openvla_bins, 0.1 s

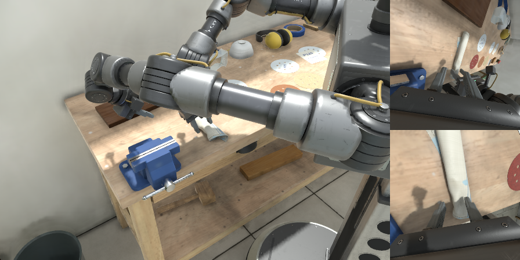R 28 -18 1079, 26 62 74, 78 -59 22, 45. L -133 -71 1007, 62 23 75, 54 -82 -19, 41. Base. Camera 732, -5 -76 -65

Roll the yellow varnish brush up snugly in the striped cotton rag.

131 122 125 117 118 140 126 128 124 125 120 120 137 95 128 128 128
